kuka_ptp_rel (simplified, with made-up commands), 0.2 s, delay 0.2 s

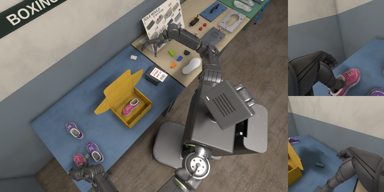R joints -11 64 32 115 85 -69 29, 453 -378 255, 11 52 -85, 99 -12 5, 81, tips 13 -10 103, 18 89 104, 3 90 105, -11 90 102, -24 88 86. L joints 84 66 -104 92 38 -45 111, 618 402 126, 37 -26 -89, -66 -75 -6, 51, tips 13 -7 105, 17 -71 106, 3 -71 106, -11 -71 102, -23 -73 92. Torso joints 731. Base. Camera 280 266 1084, 12 -38 -92, -95 -31 1

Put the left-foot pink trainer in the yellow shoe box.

L: PTP_REL {A1 -0.48, A2 -0.24, A3 0.19, A4 -1.24, A5 -0.09, A6 0.57, A7 0.90}
L: GRIP(51.9)
